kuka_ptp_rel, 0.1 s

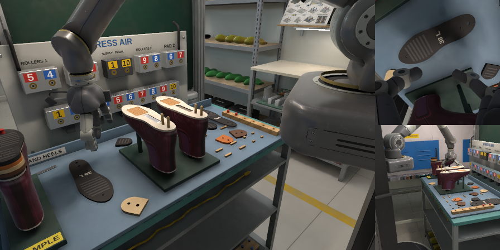R joints -7 52 8 84 -23 53 54, 672 144 136, -1 0 -100, 66 -75 -1, 57, tips 0 -41 165, 30 125 157, 0 39 167, -30 124 157. Torso joints 849. Base. Camera 108 547 479, 47 -78 -42, -86 -51 -2

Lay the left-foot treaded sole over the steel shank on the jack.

PTP_REL {A1 -1.88, A2 2.04, A3 -2.03, A4 -2.67, A5 1.88, A6 0.58, A7 6.70}
GRIP(56.8)
